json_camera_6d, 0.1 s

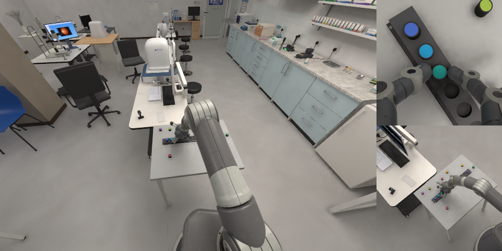R -95 98 1100, -36 45 81, 48 -66 58, 22, tips 0 -23 176, 30 105 172, 0 22 178, -30 105 172. Camera 898, 0 -70 -72
{"arm": {"position": [-0.095, 0.098, 1.100], "rotation": [-0.799, -0.601, -0.024, 0.479, -0.659, 0.580], "gripper": 0.022, "thumb": [0.000, -0.023, 0.176], "index": [0.030, 0.105, 0.172], "middle": [0.000, 0.022, 0.178], "ring": [-0.030, 0.105, 0.172]}}

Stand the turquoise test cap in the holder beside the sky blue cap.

{"arm": {"position": [-0.095, 0.098, 1.100], "rotation": [-0.799, -0.601, -0.023, 0.479, -0.659, 0.580], "gripper": 0.036, "thumb": [0.000, -0.032, 0.176], "index": [0.030, 0.111, 0.168], "middle": [0.000, 0.030, 0.178], "ring": [-0.030, 0.111, 0.168]}}
